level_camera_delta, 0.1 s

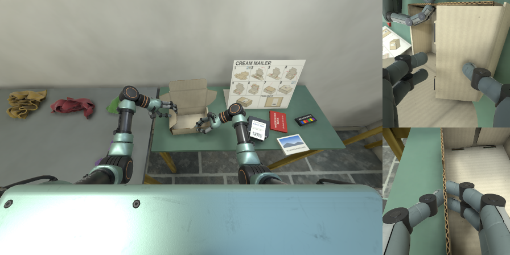R 40 652 371, -81 59 -6, -8 0 100, 0, tips 0 -8 145, 12 6 146, -12 6 146. L -108 584 430, 73 67 9, -67 74 -8, 43, tips 0 29 145, 12 -31 147, -12 -31 146. Base. Head 0 60. Camera 711, 0 87 50, 100 0 0

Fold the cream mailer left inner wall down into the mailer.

R500502499500500499500t500522488i500481490m500483492 L498502500500500499504t500504501i500500500m500500500 E500500
